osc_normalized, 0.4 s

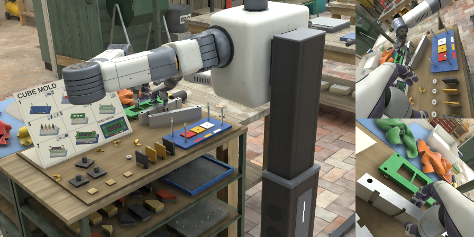R 659 -94 58, 0 1 -100, 100 2 0, 34, tips 15 22 124, 24 71 125, 6 71 125, -10 41 66, -21 39 60. L 385 210 263, 0 0 -100, -53 85 0, 61, tips 15 -9 125, 24 -85 126, 6 -84 126, -10 -40 66, -22 -39 60. Base. Camera -837 1092 861, 69 -59 -41, -67 -75 -4

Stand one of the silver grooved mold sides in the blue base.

[0.000, 0.000, 0.000, 0.000, 0.000, 0.000, 0.60, 0.001, 0.017, 0.000, 0.000, -0.030, 0.000, 0.000, -0.030, 0.000, 0.000, 0.000, 0.000, 0.000, 0.000, 0.000, 0.000, 0.000, 0.000, 0.000, 0.000, 0.000, -0.26, 0.000, 0.000, 0.000, 0.000, 0.000, 0.000, 0.000, 0.000, 0.000, 0.000, 0.000, 0.000, 0.000, 0.000, 0.000, 0.000, 0.000, 0.000]
